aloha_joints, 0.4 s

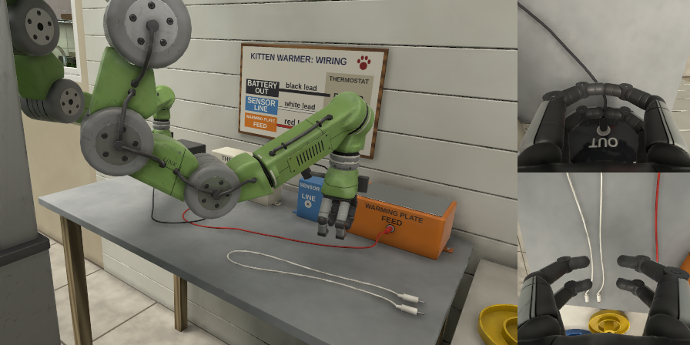R joints 31 -17 63 73 105 165 63, 408 -392 102, 1 0 -100, 98 19 0, 35, tips 18 -25 131, 18 25 131, -18 25 130, -18 -25 130. L joints 18 23 35 41 45 -128 -67, 574 365 42, -5 0 -100, 7 100 0, 0, tips 18 4 131, 18 -5 131, -18 -8 129, -18 8 129. Torso joints 725. Base. Camera -308 -680 466, 78 55 -30, 58 -81 5
[0.318, 0.402, 0.615, 0.716, 0.778, -2.232, -1.161, 0.00, 0.018, 0.004, 0.131, 0.018, -0.005, 0.131, -0.018, -0.008, 0.129, -0.018, 0.008, 0.129, 0.535, -0.305, 1.097, 1.277, 1.832, 2.876, 1.107, 0.28, 0.018, -0.025, 0.131, 0.018, 0.025, 0.131, -0.018, 0.025, 0.130, -0.018, -0.025, 0.130, 0.725, 0.000, 0.000, 0.000]

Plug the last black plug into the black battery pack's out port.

[0.310, 0.459, 0.576, 0.682, 0.760, -2.200, -1.172, 0.00, 0.018, -0.012, 0.118, 0.018, 0.021, 0.110, -0.018, 0.013, 0.113, -0.018, -0.013, 0.113, 0.532, -0.297, 1.091, 1.274, 1.832, 2.874, 1.111, 0.27, 0.018, -0.025, 0.131, 0.018, 0.025, 0.131, -0.018, 0.025, 0.130, -0.018, -0.025, 0.130, 0.725, 0.000, 0.000, 0.000]
